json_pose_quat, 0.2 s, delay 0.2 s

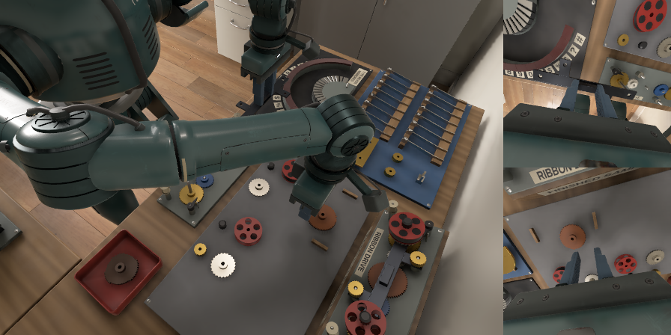R 550 -6 63, -1 0 -100, -1 -100 0, 27. L 336 168 88, -1 0 -100, 0 -100 0, 31. Base. Camera 604 -290 550, -31 49 -81, 82 57 2
{"right": {"position": [0.550, -0.006, 0.063], "rotation": [0.001, 1.000, -0.005, -0.007], "gripper": 0.027}, "left": {"position": [0.336, 0.168, 0.088], "rotation": [0.002, -1.000, 0.002, 0.003], "gripper": 0.031}, "base": [0.000, 0.000, 0.000]}

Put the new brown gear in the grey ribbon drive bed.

{"right": {"position": [0.571, 0.020, 0.046], "rotation": [0.004, 1.000, -0.005, -0.001]}, "left": {"rotation": [0.001, -1.000, 0.002, 0.003], "gripper": 0.001}}
